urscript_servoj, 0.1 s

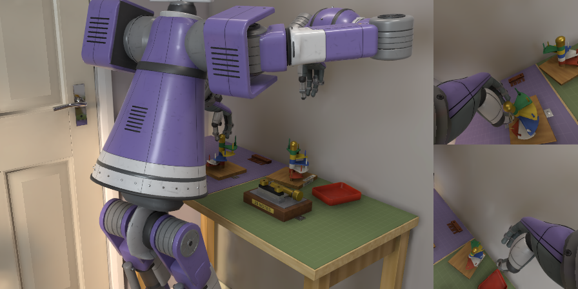R joints 116 61 -97 133 60 -78 76, 430 -171 1107, 0 0 -100, 100 0 0, 35, tips 15 22 124, 24 72 125, 7 72 125, -10 40 66. L joints 88 50 -104 128 26 -71 89, 403 117 928, -1 0 -100, -100 9 1, 27, tips 15 -26 124, 24 -68 125, 6 -68 126, -10 -40 65. Torso joints 506. Base. Camera -917 -731 1420, 79 52 -32, 55 -83 1
servoj([2.0187, 1.0566, -1.6952, 2.3146, 1.0423, -1.3555, 1.3297]) # right
rq_move(161) # right
set_thumb([0.015, 0.022, 0.124]) # right
set_index([0.024, 0.072, 0.125]) # right
set_middle([0.007, 0.072, 0.125]) # right
set_ring([-0.010, 0.040, 0.066]) # right
servoj([1.5315, 0.8692, -1.8238, 2.2351, 0.4469, -1.2472, 1.5569]) # left
rq_move(183) # left
set_thumb([0.015, -0.026, 0.124]) # left
set_index([0.024, -0.068, 0.125]) # left
set_middle([0.006, -0.068, 0.126]) # left
set_ring([-0.010, -0.040, 0.065]) # left
set_torso([0.506])
set_base([0.000, 0.000, 0.0000])

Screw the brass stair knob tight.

servoj([2.0155, 1.0558, -1.6973, 2.3126, 1.0401, -1.3528, 1.3296]) # right
set_middle([0.007, 0.073, 0.125]) # right
servoj([1.4706, 0.7190, -1.7582, 2.1945, 0.4870, -1.6088, 1.9164]) # left
rq_move(184) # left
set_middle([0.006, -0.067, 0.126]) # left
set_base([0.000, 0.000, -0.0001])
